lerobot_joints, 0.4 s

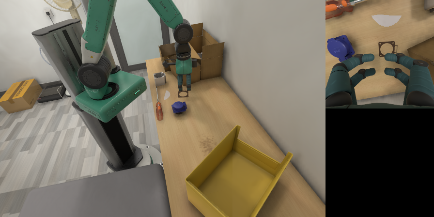R joints -38 23 125 0 32 -82, 354 232 59, 0 0 -100, -50 87 0, 20, tips 18 -18 131, 18 18 130, -18 18 130, -18 -18 130. Torso joints 662. Camera 703 -319 525, -51 55 -67, 80 59 -13
{"j1.pos": -38.2, "j2.pos": 22.6, "j3.pos": 125.4, "j4.pos": -0.1, "j5.pos": 32.1, "j6.pos": -81.6, "grip.pos": 16, "thumb_x.pos": 18.4, "thumb_y.pos": -18.1, "thumb_z.pos": 130.8, "index_x.pos": 18.4, "index_y.pos": 17.6, "index_z.pos": 130.3, "middle_x.pos": -18.4, "middle_y.pos": 17.6, "middle_z.pos": 130.3, "ring_x.pos": -18.4, "ring_y.pos": -17.6, "ring_z.pos": 130.3, "t1.pos": 661.6}

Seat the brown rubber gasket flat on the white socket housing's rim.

{"j1.pos": -38.2, "j2.pos": 22.2, "j3.pos": 125.2, "j4.pos": -0.1, "j5.pos": 32.7, "j6.pos": -81.6, "grip.pos": 16, "thumb_x.pos": 18.4, "thumb_y.pos": -17.5, "thumb_z.pos": 130.1, "index_x.pos": 18.4, "index_y.pos": 17.9, "index_z.pos": 130.5, "middle_x.pos": -18.4, "middle_y.pos": 17.9, "middle_z.pos": 130.5, "ring_x.pos": -18.4, "ring_y.pos": -17.9, "ring_z.pos": 130.4, "t1.pos": 653.2}
